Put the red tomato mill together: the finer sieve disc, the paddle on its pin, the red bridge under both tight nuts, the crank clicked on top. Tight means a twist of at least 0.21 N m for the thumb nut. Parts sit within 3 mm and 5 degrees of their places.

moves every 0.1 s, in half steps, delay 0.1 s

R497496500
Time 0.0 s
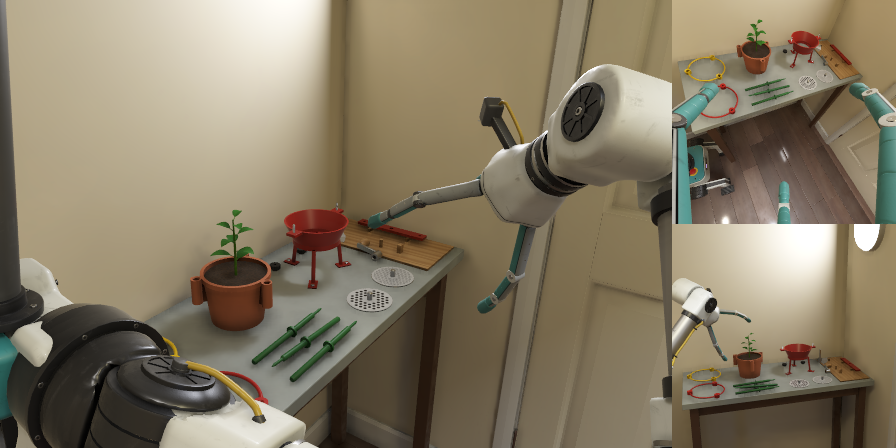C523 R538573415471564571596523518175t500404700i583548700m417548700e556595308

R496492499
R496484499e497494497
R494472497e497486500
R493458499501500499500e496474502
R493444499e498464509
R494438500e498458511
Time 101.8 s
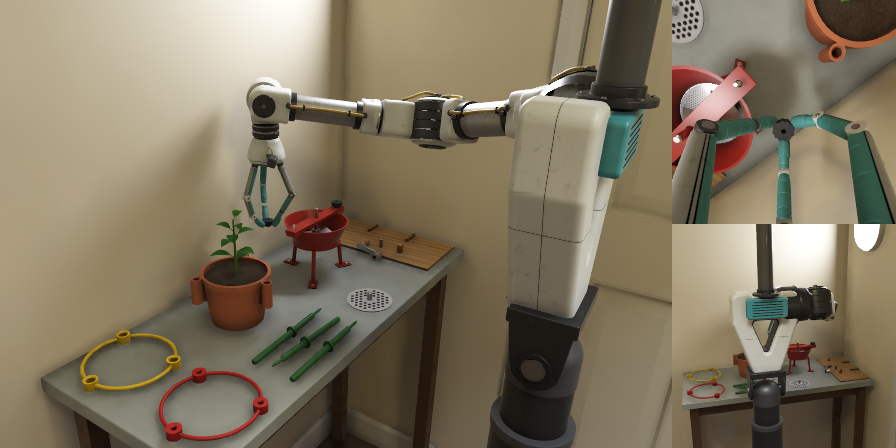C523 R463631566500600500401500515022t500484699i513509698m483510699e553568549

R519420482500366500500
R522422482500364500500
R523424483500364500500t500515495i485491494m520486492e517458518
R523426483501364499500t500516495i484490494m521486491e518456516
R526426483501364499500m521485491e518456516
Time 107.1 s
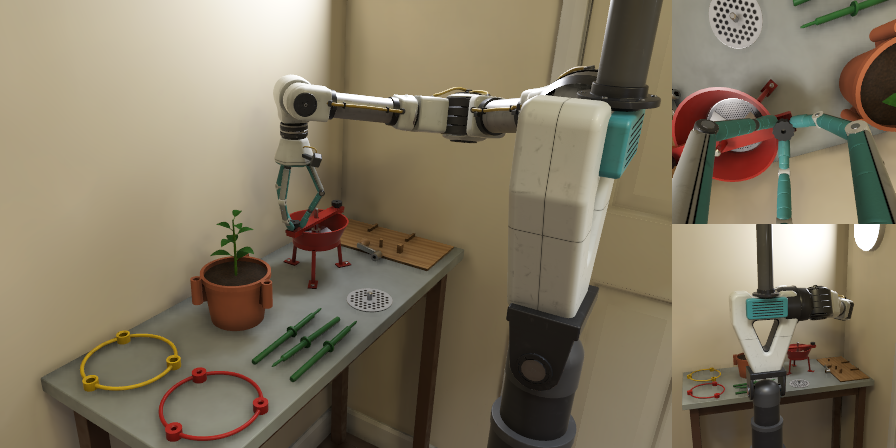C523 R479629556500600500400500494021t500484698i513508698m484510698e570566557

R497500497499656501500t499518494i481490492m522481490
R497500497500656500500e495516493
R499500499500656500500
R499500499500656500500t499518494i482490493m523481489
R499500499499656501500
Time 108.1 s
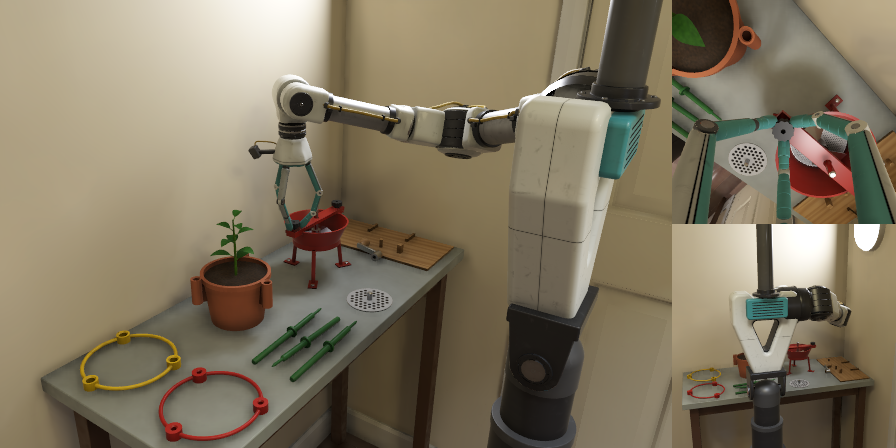C523 R478629556500600500544500590021t500484698i513508697m483509698e568574554

R501500499501610501500
R500498497500566500500
R500498497500528500500t499520494m524480489
Rt499519494
hold
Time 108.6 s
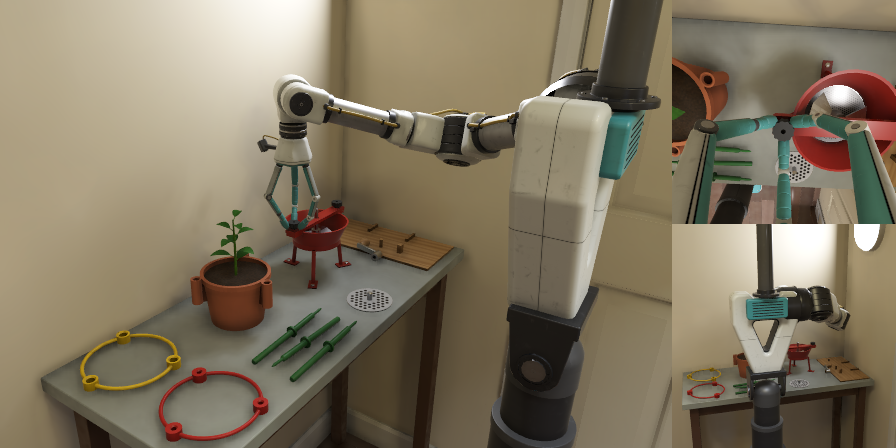C523 R478629557500600500586500550021t500484699i513508697m483509698e568577553

hold
R500500497500502500500t499514496i487492495m518485493
R500500497500496500500t500505499i495497499m506495498
R500500497500458500500t500499500i501500500m499500500e503488505
R501498496501410501500t500499500i501501500m499500500
R501498496503372500500t500498500i502500500m499501500
R501498496501354501500t500498500i502500500m499501500
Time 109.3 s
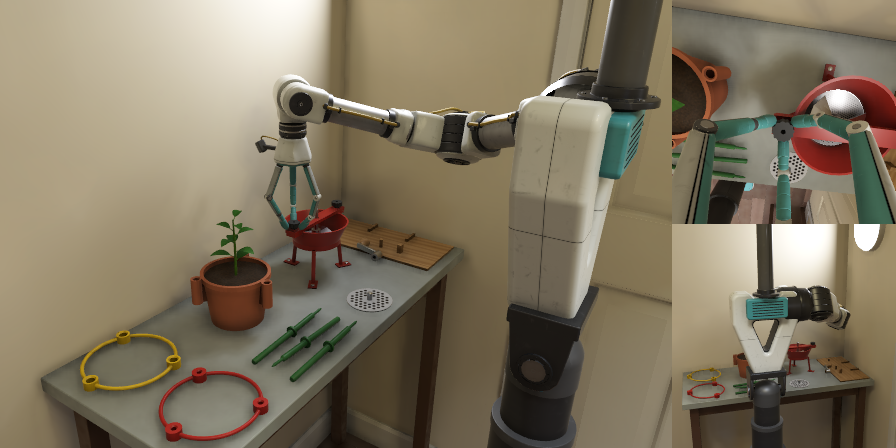C523 R478629557500600500577500563025t500482699i514509698m481510699e568576553

R501496496501348499500t500498500i503501500m498502500
R503496497500346500500i502501500e508472512
R503496497500346500500m501500500
R501496499500346500500
R503496497500344500500t500498500i501501500
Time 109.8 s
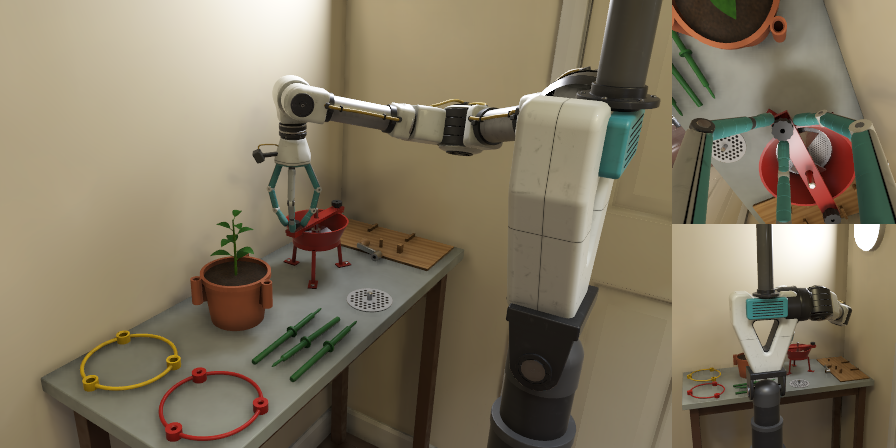C523 R478629557500600500489500599030t500479699i517510698m479512699e569572555

R500496497500344500500
R500496497501344499500
R501496496501344499500t500499500i502501501m499501500e502478507
R501496496501344499500i502501501
R501496496500346500500t500499500i502501501m498501501
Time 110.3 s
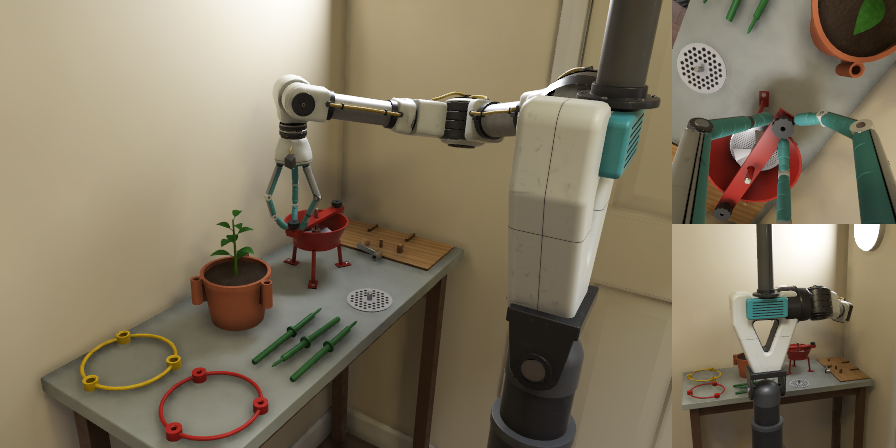C523 R478629557500600500409500540032t500477699i518511698m481511699e570568557

R503496497500346500500
R503496497500346500500
R501496499500344500500i501500500e502482504
R501496496500344500500
R500496497500344500500
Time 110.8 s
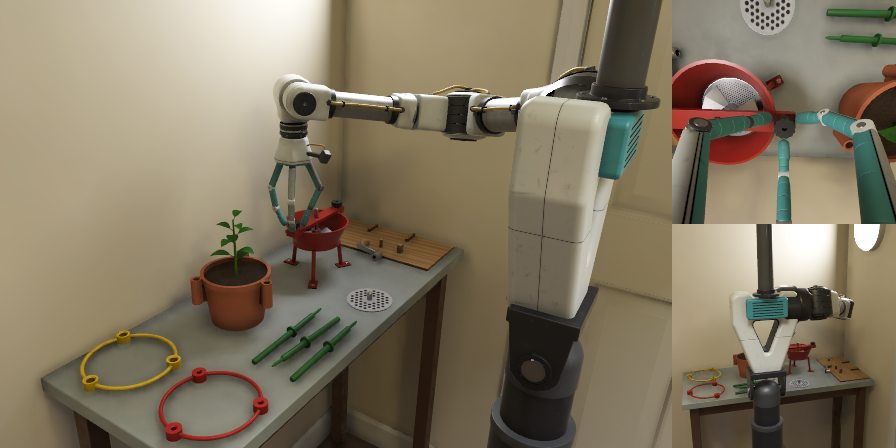C523 R478629556500600500419500442035t500476699i520512699m479512700e570565558

R501496496501344499500
R501496496503344500500
R501496496501344501500e503482505
R501496496500344500500
R501496499500346500500
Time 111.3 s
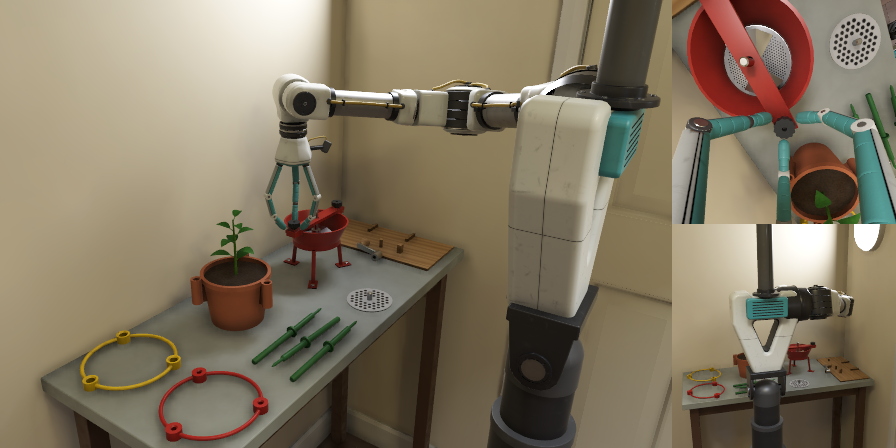C523 R478629556500600500520500402036t500476699i521512699m479512700e571561559

R503496497500346500500
R501496496500352500500t500502500i498499500m503499500
R501496496500388500500t500504500i496498500m505497500
R500496497501432501500t500504500
R500498497501466501500t500504500i496498500m504498500
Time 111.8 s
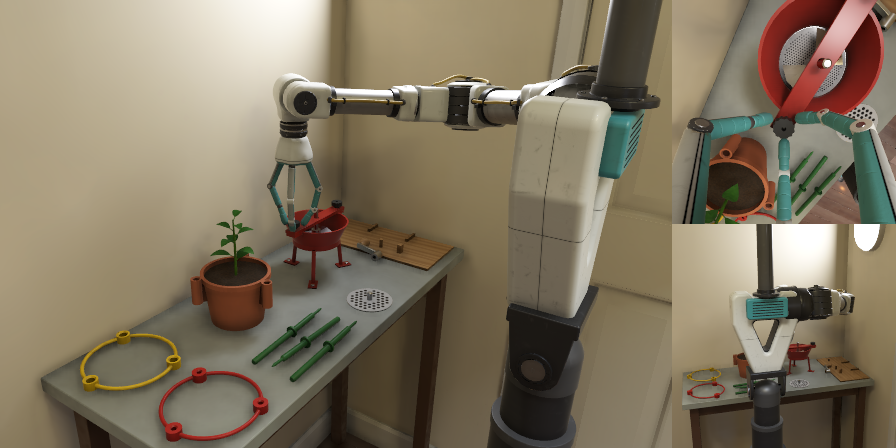C523 R479629556500600500588500453031t500478699i519511699m481511700e571560559

R501498499500484500500t500503499i496498499m505497498
Rt500510497i486491495m515491495
Rt500517494i478487491m523487490
Rt500513496i483489493m519490493
Rm518491493
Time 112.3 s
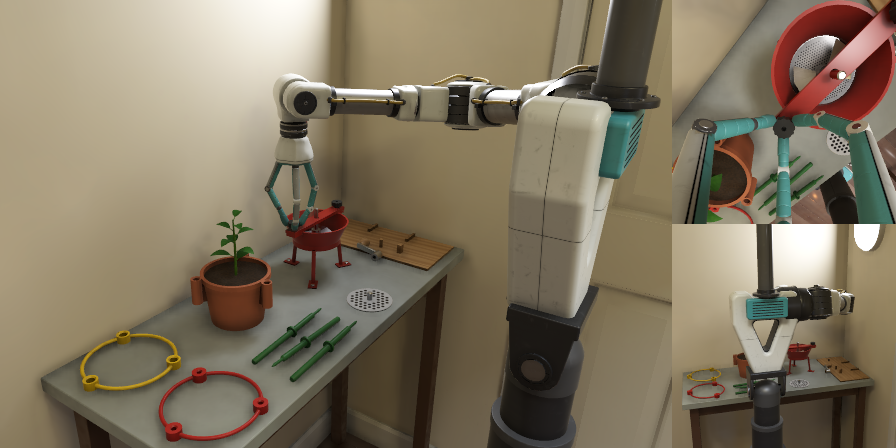C523 R478629556500600500595500467022t500483698i515510699m485508699e571560559

Ri485489494m517492494
Rt500512496
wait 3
R501496499
hold
hold
R501496499501546501500
R501496499501592501500t500514496i482487493m520490492e500502500
R501496499500632500500t500516495i479486491m523488491
R501496499500648500500t500518493i476485489m524486489
R501496499500654500500t500517494i477485490
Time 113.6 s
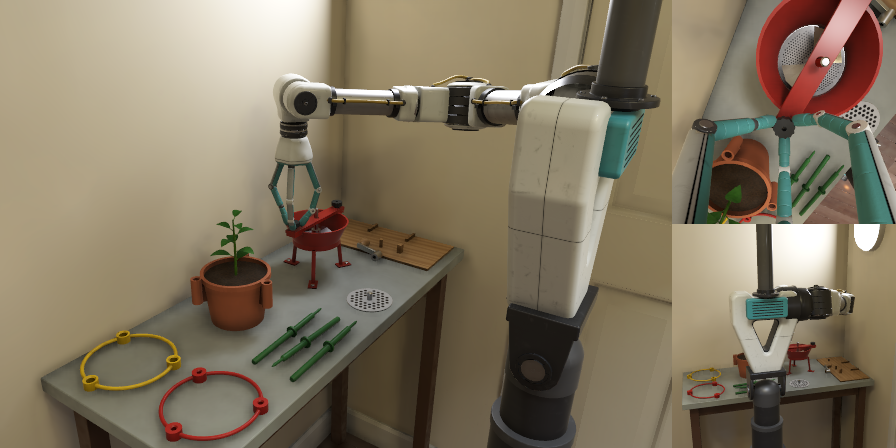C523 R478629556500600500577500436022t500483698i515509699m486509699e571560559

R501496499500656500500m523486490
R501496499500656500500t500517494i476484489m524485489e497510497
R501496499500658500500
R503496497500656500500
R503496497500656500500
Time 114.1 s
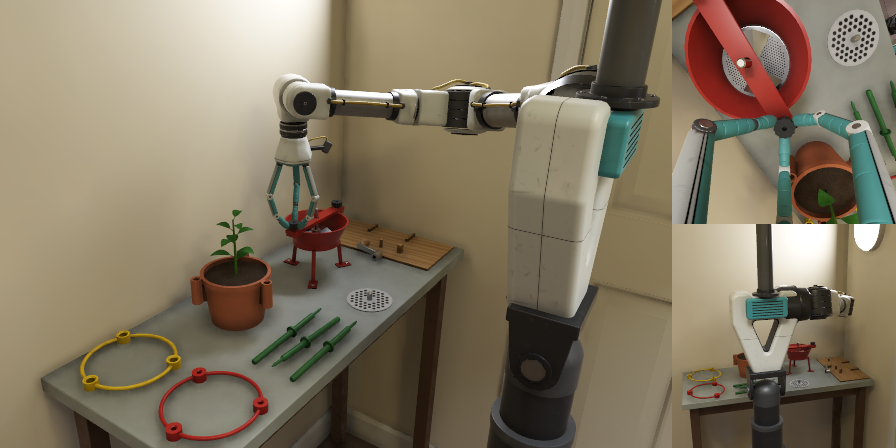C523 R478629556500600500485500401021t500483698i515509699m486509699e571562558

R503496497500656500500
R503496497500656500500e497512497
R503496497500656500500
R503496497500656500500t500518494i475484489
R503496497500656500500
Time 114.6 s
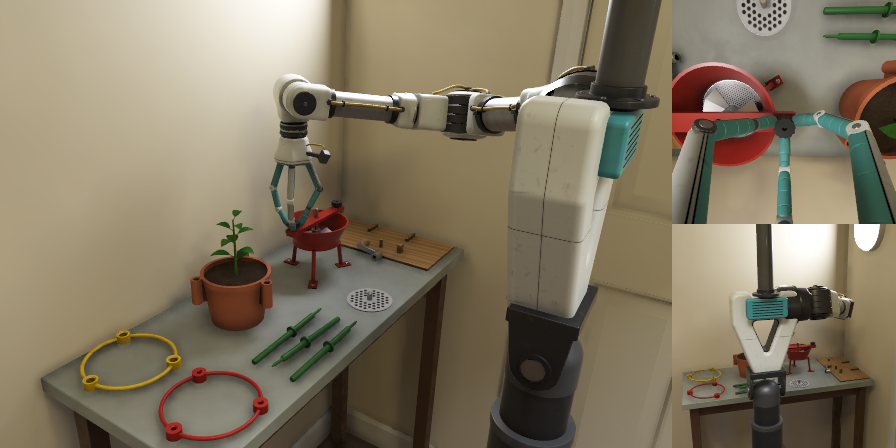C523 R478629557500600500407500463021t500483698i516509699m486509699e571565558

R501496496500656500500
R500496497500656500500e497514495
R500496497500656500500
R500496497500656500500
R500496497500656500500t500517494i475486489m522485490
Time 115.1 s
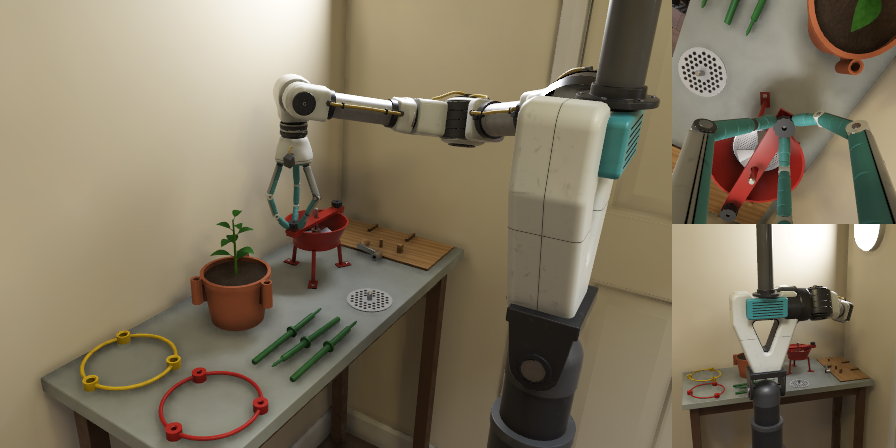C523 R479629557500600500421500562021t500483698i516509699m487508699e570569557

R500496497501656501500e498518493
R500496497501656501500
R500496497501656501500t500519494i475486489
R500496497500656500500t500518494i477487490m522487490
R500496497500658500500t500520493i474485488m525485488e497520492
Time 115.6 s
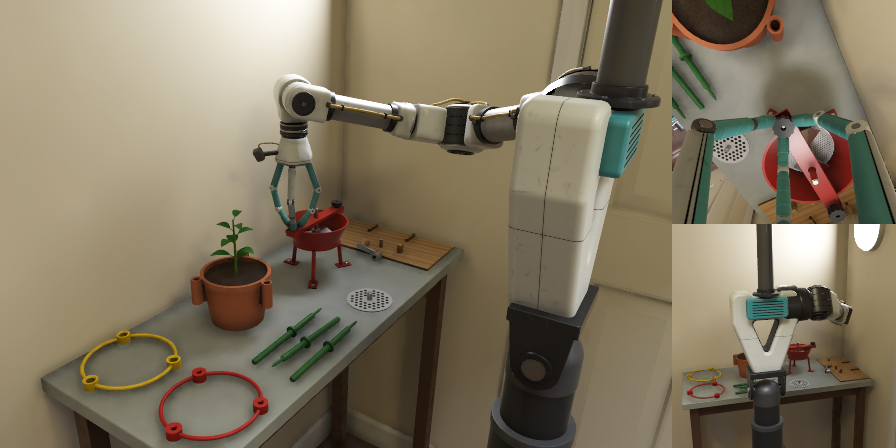C523 R479629556500600500514500599021t500482698i515509698m486507699e569572555

R500496497500650500500
R500496497501610501500
R500496497501564501500i475484488
hold
R500496500500510500500
